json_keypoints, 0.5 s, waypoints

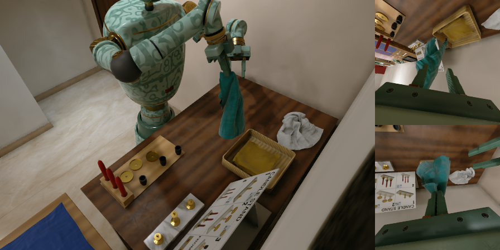R 517 -43 431, 33 17 -93, -25 96 9, 2. L 473 102 324, 51 -61 -60, 79 61 5, 44. Base. Camera 897 -651 897, -48 50 -72, 74 67 -2
{"right": {"points": [477.5, -63.2, 542.8, 519.5, -53.4, 430.3, 514.0, -32.3, 432.2]}, "left": {"points": [412.0, 175.1, 396.3, 498.8, 121.3, 325.6, 447.9, 82.0, 322.3]}, "base": [0.0, 0.0, 0.000]}

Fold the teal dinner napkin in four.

{"right": {"points": [474.5, -64.5, 542.3, 512.6, -52.0, 428.6, 514.6, -29.9, 434.0]}, "left": {"points": [376.9, 141.3, 333.7, 475.5, 92.3, 276.1, 431.2, 45.5, 276.1]}, "base": [0.1, 0.3, 0.000]}
